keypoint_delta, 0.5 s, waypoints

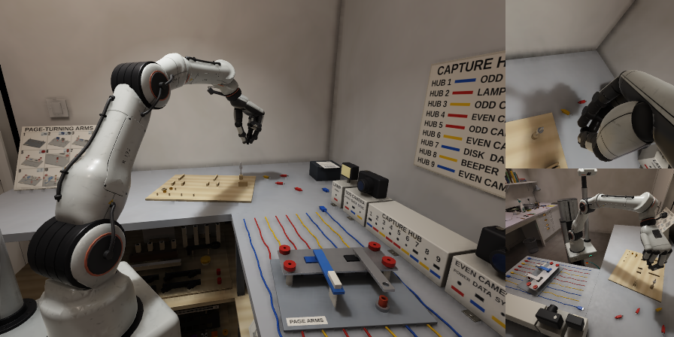R -25 166 1071, 0 100 0, 77 0 64, 4, tips 21 53 176, 34 79 178, 9 78 177, -14 61 80, -31 60 72. Base. Camera 380, 0 27 96, 100 0 0

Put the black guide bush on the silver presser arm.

R569495317503499500493499497t500508497i499496498m500496498r500500500l501500500 B500500500
